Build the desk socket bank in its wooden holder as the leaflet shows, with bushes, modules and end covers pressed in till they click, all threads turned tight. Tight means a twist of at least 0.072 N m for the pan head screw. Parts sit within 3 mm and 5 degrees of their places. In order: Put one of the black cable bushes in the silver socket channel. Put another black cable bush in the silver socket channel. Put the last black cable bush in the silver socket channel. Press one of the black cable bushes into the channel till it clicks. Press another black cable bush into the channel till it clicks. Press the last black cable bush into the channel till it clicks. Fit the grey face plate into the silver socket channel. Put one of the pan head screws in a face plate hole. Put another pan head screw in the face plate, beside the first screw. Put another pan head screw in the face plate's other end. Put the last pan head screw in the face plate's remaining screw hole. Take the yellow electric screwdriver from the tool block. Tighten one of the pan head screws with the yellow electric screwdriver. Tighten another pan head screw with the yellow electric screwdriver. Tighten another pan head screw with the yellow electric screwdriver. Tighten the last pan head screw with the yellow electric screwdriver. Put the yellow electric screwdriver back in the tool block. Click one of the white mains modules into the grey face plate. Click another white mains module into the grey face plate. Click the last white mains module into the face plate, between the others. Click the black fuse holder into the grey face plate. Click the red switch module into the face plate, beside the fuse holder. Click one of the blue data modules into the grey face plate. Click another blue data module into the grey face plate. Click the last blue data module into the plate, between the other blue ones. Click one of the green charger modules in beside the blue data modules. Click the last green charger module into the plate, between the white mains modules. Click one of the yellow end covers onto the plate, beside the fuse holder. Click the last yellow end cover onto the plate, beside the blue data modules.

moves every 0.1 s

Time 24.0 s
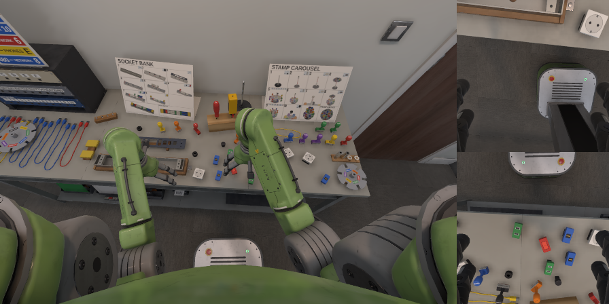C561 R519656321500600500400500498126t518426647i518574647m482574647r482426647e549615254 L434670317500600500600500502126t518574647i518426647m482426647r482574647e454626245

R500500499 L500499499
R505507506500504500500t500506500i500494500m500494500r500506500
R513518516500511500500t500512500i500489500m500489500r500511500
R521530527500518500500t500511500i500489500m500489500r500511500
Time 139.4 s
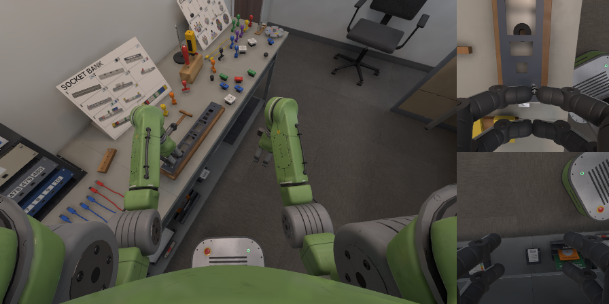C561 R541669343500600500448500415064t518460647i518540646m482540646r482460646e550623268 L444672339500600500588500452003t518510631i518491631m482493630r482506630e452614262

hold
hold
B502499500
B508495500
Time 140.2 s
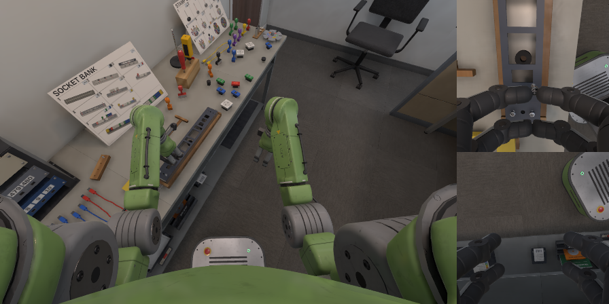C561 R542668343500600500448500415064t518460647i518540646m482540646r482460646e549623267 L444672340500600500588500452003t518510631i518491631m482493630r482506630e451614261

B548472502
B553469502
B556467502
B558465502
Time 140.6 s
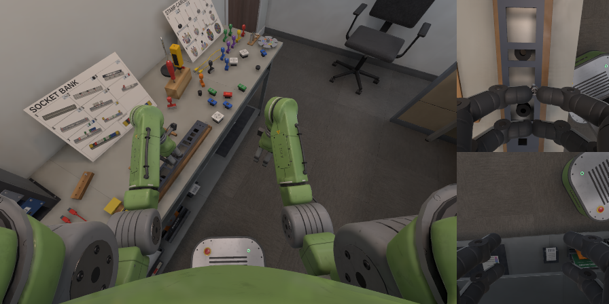C561 R541669343500600500448500415064t518460647i518540646m482540646r482460646e548623265 L444673339500600500588500452003t518510631i518491631m482493630r482506630e450614260

L501499499 B559465502
B559465502
B558467501
B554469501
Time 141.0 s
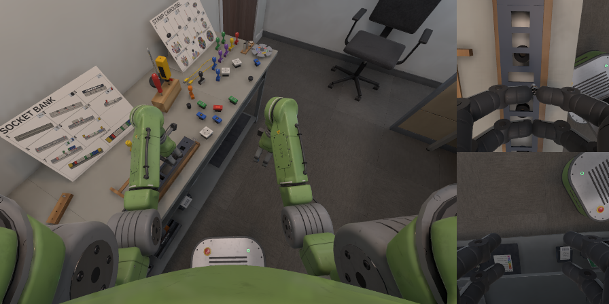C561 R541669342500600500448500415064t518460647i518540646m482540646r482460646e548623264 L444672339500600500588500452003t518510631i518491631m482493630r482506630e450614259

B549471502
B543474502
B536479501
B528483501
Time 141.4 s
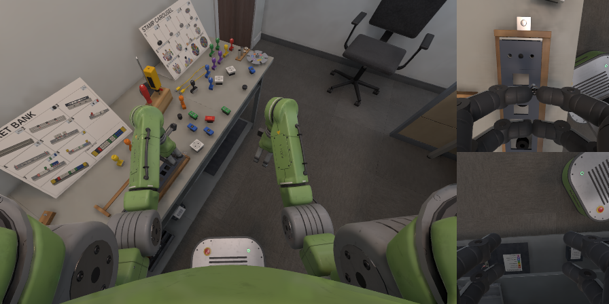C561 R541669342500600500448500415064t518460647i518540646m482540646r482460646e548623265 L444672338500600500588500452003t518510631i518491631m482493630r482506630e450614259

B520488501
B511494500
hold
hold
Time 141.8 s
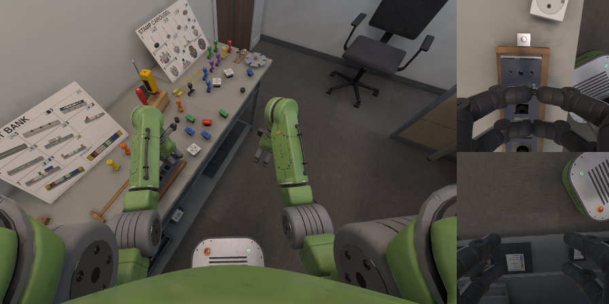C561 R541669342500600500448500415064t518460647i518540646m482540646r482460646e549623266 L444672338500600500588500452003t518510631i518491631m482493630r482506630e451614261

hold
hold
hold
hold
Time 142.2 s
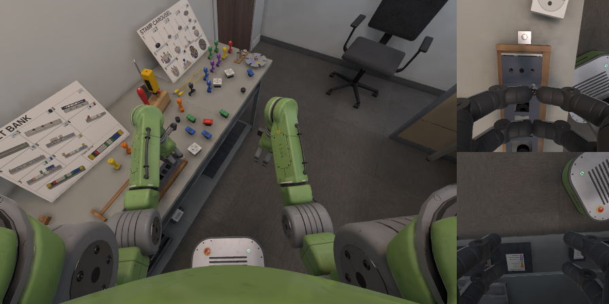C561 R541669343500600500448500415064t518460647i518540646m482540646r482460646e550623268 L444672339500600500588500452003t518510631i518491631m482493630r482506630e452614263

hold
hold
hold
L499512498
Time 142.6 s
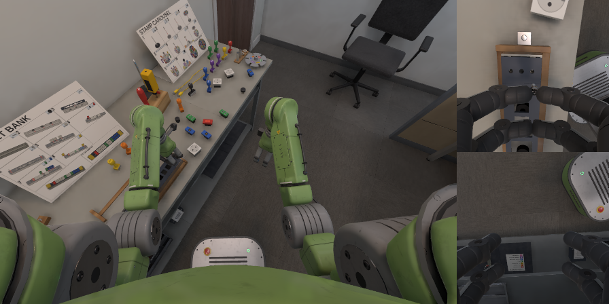C561 R541669342500600500448500415064t518460647i518540646m482540646r482460646e550623268 L444673339500600500588500452003t518510631i518491631m482493630r482506630e452614262

L499524499
L499528500
L499522501
L500513499
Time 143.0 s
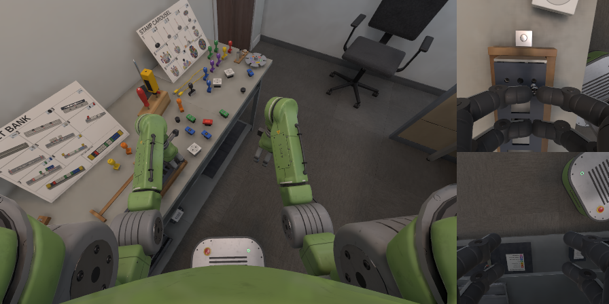C561 R541669342500600500448500415064t518460647i518540646m482540646r482460646e550623268 L443683339500600499588500452003t518510631i518491631m482493630r482506630e452618262

hold
hold
hold
L500502500
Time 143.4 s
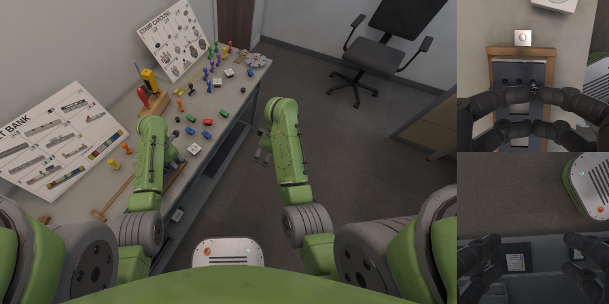C561 R541669343500600500448500415064t518460647i518540646m482540646r482460646e550623268 L444684339500600500588500452003t518510631i518491631m482493630r482506630e452618262

L500504500
L500504500
L500503499
L501502499
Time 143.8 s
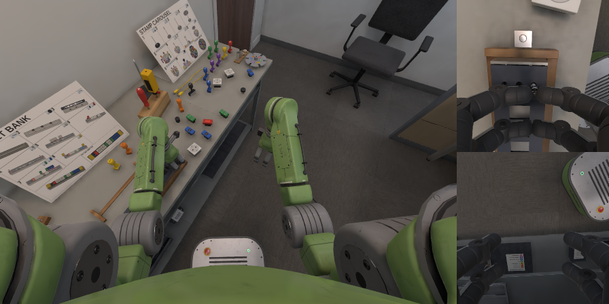C561 R541669342500600500448500415064t518460647i518540646m482540646r482460646e550623268 L444686339500600500588500452003t518510631i518491631m482493630r482506630e452619262

L501502499
L500501499t500497498i500504499
L499502499
L499503499
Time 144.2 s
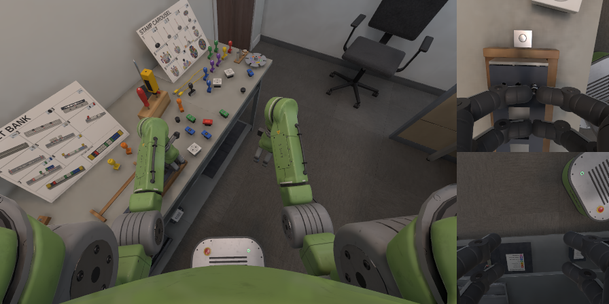C561 R541669343500600500448500415064t518460647i518540646m482540646r482460646e550623268 L443687339500600500588500452003t518510631i518491632m482493630r482506630e452619263

L499504499
L500502499
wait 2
Lt500498499i500502499m500501500r500499500
L500500499t500500499i500501500m500501500r500499500
Lt500501500i500499500m500499500r500501500
Lt500502500i500498500m500498500r500502500
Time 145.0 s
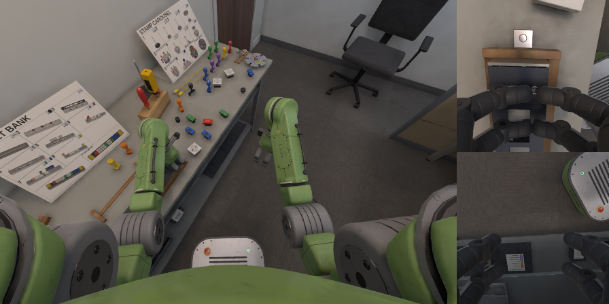C561 R541669342500600500448500415064t518460647i518540646m482540646r482460646e550623268 L443688339500600500588500452004t518511631i518491632m482492630r482507630e452620263

Lt500503501i500497500m500497500r500503500
Lt500506500i500493499m500493500r500507500
Lt500506500i500491499m500491500r500509500
Lt500504499i500493499r500508500
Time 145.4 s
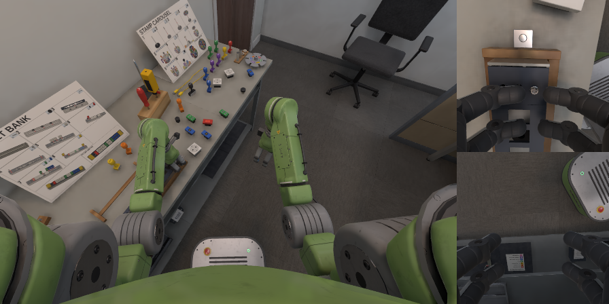C561 R541669342500600500448500415064t518460647i518540646m482540646r482460646e550623268 L443688339500600500588500452018t518517631i518484631m482485630r482515630e452620263

hold
Li500499500
hold
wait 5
L500496499
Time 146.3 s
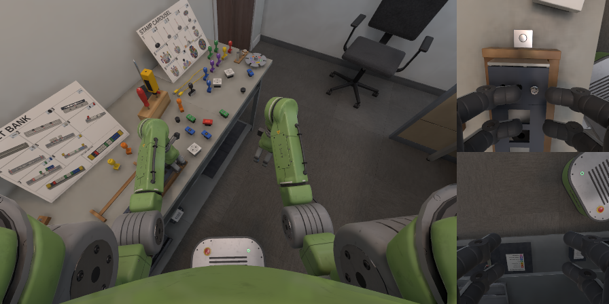C561 R541669342500600500448500415064t518460647i518540646m482540646r482460646e550623268 L443688339500600500588500452021t518518630i518482631m482482630r482518630e452620263

L500491499
L500480499
L499466498
L486462493500499500500
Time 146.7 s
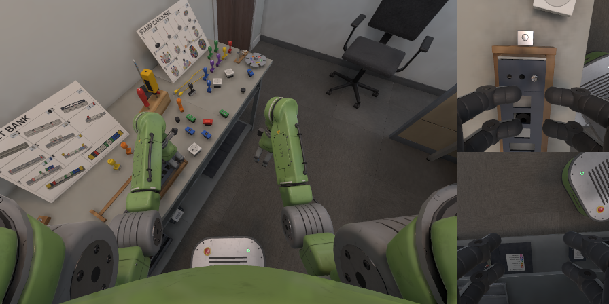C561 R541669342500600500448500415064t518460647i518540646m482540646r482460646e550623268 L443677339500600501588500452021t518518630i518482631m482482630r482518630e452617262

L465469485500497500500
Re500499501 L448480477500496499500e492502491
Re500498501 L440488474499495500500e491507493
L438493471499495500500
